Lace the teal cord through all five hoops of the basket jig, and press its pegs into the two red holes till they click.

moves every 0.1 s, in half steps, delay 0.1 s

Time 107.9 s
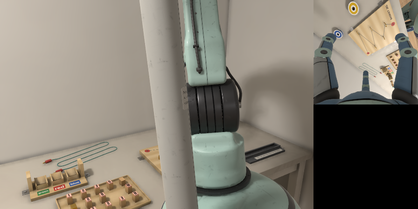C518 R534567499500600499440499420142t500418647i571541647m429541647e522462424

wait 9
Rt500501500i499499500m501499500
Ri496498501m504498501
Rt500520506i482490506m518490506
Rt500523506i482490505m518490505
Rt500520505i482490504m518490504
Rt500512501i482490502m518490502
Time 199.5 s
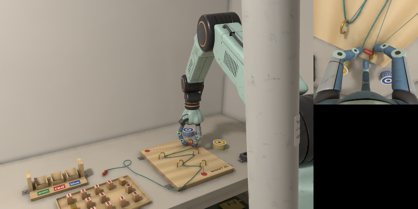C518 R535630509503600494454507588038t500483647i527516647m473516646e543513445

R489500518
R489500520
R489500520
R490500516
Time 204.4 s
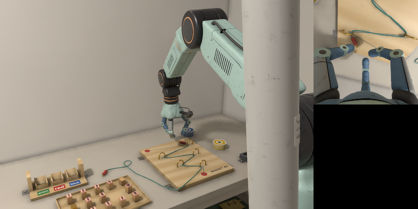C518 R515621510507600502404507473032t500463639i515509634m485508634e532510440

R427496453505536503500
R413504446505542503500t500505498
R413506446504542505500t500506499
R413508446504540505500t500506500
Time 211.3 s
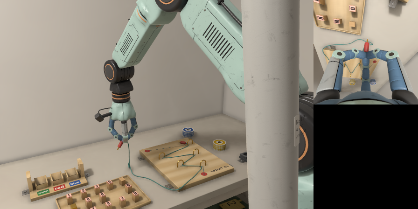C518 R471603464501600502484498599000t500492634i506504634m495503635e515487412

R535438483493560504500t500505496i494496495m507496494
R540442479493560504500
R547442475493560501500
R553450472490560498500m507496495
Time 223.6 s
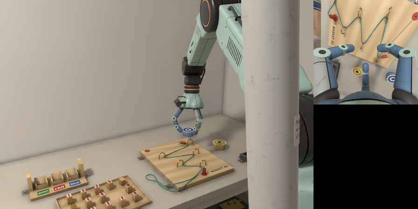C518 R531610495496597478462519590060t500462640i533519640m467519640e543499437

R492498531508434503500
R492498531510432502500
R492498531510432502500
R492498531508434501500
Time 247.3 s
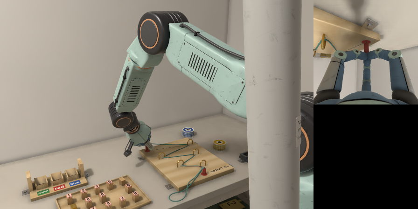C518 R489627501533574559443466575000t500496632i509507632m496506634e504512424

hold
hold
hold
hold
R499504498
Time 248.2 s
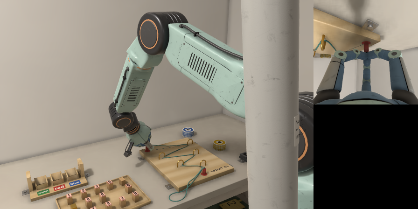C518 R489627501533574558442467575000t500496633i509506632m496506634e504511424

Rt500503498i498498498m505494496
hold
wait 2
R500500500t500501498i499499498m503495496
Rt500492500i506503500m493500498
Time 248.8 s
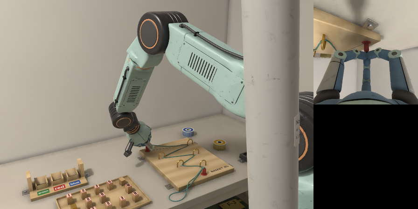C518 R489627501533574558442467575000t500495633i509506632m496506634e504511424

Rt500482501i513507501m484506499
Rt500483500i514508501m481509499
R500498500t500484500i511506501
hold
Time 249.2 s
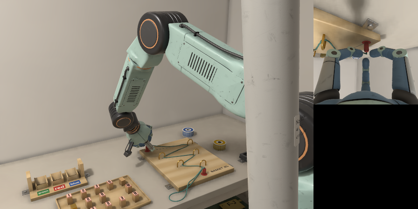C518 R489627501533574558442467575023t500481634i518511632m484509633e504511424

Rt500495499
hold
hold
hold
hold
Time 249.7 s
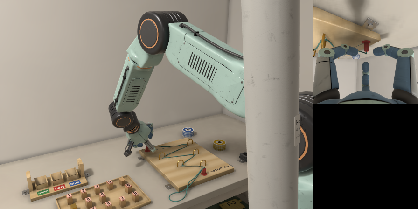C518 R489627501533574558442467575040t500472632i524514633m476514633e504511424

hold
R499500498
R499498498
R499490498
R498476494
R494462490
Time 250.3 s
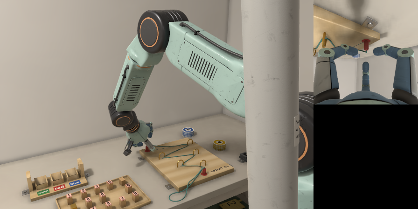C518 R489625500533574558442467575040t500472632i524514633m476514633e504510423

R488454486498500501500
R480446483493500504500
R473442478482500507500
R466436474476502513500
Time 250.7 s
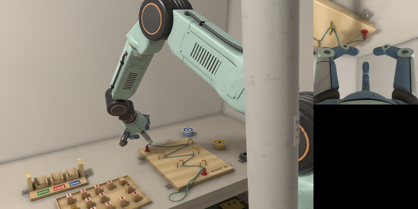C518 R485615497531577555443469576040t500472632i524514633m476514633e506503419

R461432470473502515500
R459432472475500514500
R459434472475498514500
R465442475478500511500
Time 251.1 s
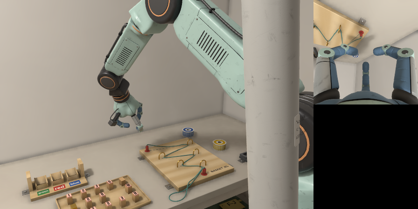C518 R477600490522589540446477581040t500472632i524514633m476514633e510493415

R474456483484500509500
R482474489488500505500
R493490495
hold
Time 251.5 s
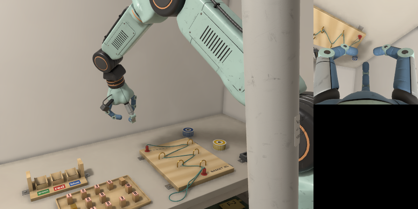C518 R471592486517594530447483583040t500472632i524514633m476514633e512489412

hold
hold
hold
hold
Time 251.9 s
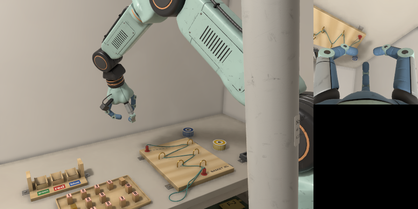C518 R471592486517594530447483583040t500472632i524514633m476514633e512489412

hold
hold
hold
hold
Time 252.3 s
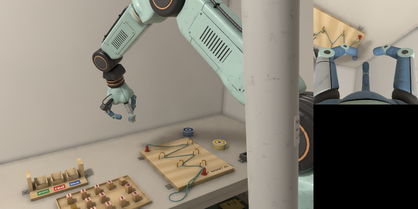C518 R471592486517594530447483583040t500472632i524514633m476514633e512489412

done
